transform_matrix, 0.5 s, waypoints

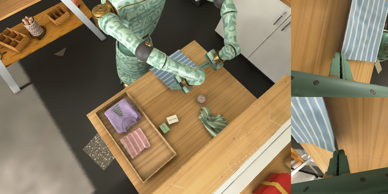R 584 -118 57, -36 -30 -88, 93 -1 -37, 2. L 589 120 57, -34 -33 -88, -93 0 35, 2. Base. Camera 810 -497 1011, -28 21 -94, 62 79 -1
right matrix: -0.102 0.929 -0.356 0.584 0.954 -0.010 -0.301 -0.118 -0.283 -0.370 -0.885 0.057; gripper: 0.002
left matrix: 0.114 -0.935 -0.336 0.589 -0.943 0.004 -0.333 0.120 0.312 0.355 -0.881 0.057; gripper: 0.002
base: 0.000 0.000 0.000

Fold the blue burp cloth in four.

right matrix: -0.028 0.993 -0.113 0.652 0.953 -0.008 -0.302 -0.118 -0.301 -0.116 -0.947 0.055; gripper: 0.001
left matrix: 0.029 -0.994 -0.104 0.656 -0.945 0.006 -0.328 0.121 0.327 0.108 -0.939 0.055; gripper: 0.004
